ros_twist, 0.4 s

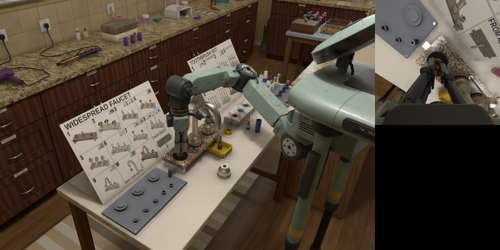R 541 306 954, -1 0 -100, 87 -49 -1, 10. Base. Camera -210 918 1664, 64 -55 -54, -65 -76 0

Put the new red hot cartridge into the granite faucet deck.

twist: {linear: {x: 0.000, y: 0.000, z: 0.000}, angular: {x: 0.00, y: -0.01, z: 0.00}}
gripper: {position: 0.048}
cmd_vel: {linear: {x: 0.000, y: 0.000}, angular: {z: 0.000}}
